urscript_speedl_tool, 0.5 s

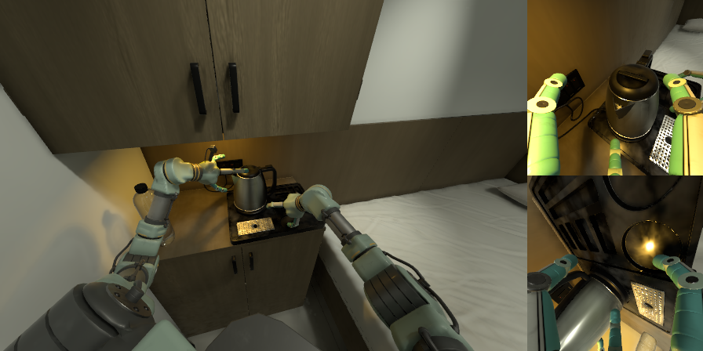R 85 534 546, -33 75 58, -56 33 -76, 118, tips 0 -67 147, 58 34 146, -58 34 147. L -136 385 604, 58 44 69, 81 -38 -44, 142, tips 0 82 147, 71 -41 147, -71 -41 147. Camera 607, 0 55 83, 100 0 0

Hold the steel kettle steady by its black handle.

speedl(in_tool([0.020, 0.055, -0.040, 0.00, 0.00, 0.00]), a=5) # right
rq_move(43) # right
set_thumb([0.000, 0.000, 0.000]) # right
set_index([0.000, 0.000, 0.000]) # right
set_middle([0.000, 0.000, 0.000]) # right
speedl(in_tool([-0.003, 0.005, 0.001, -0.03, -0.01, 0.02]), a=5) # left
rq_move(0) # left
set_thumb([0.000, 0.000, 0.000]) # left
set_index([0.000, 0.000, 0.000]) # left
set_middle([0.000, 0.000, 0.000]) # left
